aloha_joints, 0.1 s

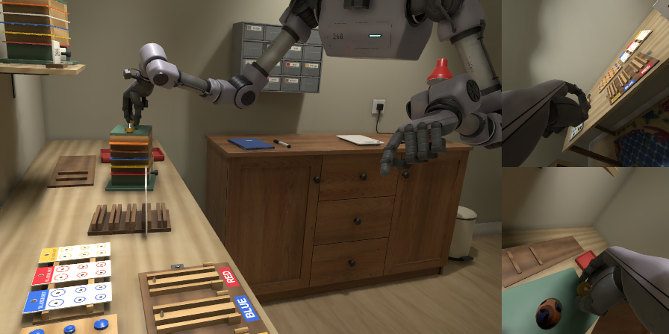R joints 24 22 81 -16 -101 79, 503 -536 196, 1 1 -100, -1 -100 -1, 27, tips 15 25 124, 22 66 125, 5 68 125, -11 40 66, -27 38 60. L joints -15 27 124 2 -48 2, 472 388 220, 43 30 -85, -90 25 -36, 0, tips 32 -78 94, 26 -110 121, 5 -40 64, -11 -38 59, -27 -36 54. Torso joints 614. Base. Camera 1122 654 396, -68 -69 -26, -72 69 5
[-0.259, 0.474, 2.162, 0.035, -0.832, 0.043, 0.00, 0.032, -0.078, 0.094, 0.026, -0.110, 0.121, 0.005, -0.040, 0.064, -0.011, -0.038, 0.059, -0.027, -0.036, 0.054, 0.417, 0.391, 1.419, -0.280, -1.756, 1.371, 0.28, 0.015, 0.025, 0.124, 0.022, 0.066, 0.125, 0.005, 0.068, 0.125, -0.011, 0.040, 0.066, -0.027, 0.038, 0.060, 0.614, 0.000, 0.000, 0.000]

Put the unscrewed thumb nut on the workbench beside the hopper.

[-0.260, 0.477, 2.162, 0.038, -0.831, 0.045, 0.00, 0.032, -0.078, 0.094, 0.027, -0.110, 0.121, 0.005, -0.040, 0.065, -0.011, -0.038, 0.059, -0.027, -0.036, 0.054, 0.438, 0.380, 1.388, -0.304, -1.776, 1.400, 0.17, 0.016, 0.035, 0.122, 0.022, 0.062, 0.124, 0.005, 0.063, 0.124, -0.011, 0.040, 0.064, -0.027, 0.038, 0.058, 0.614, 0.000, 0.000, 0.000]
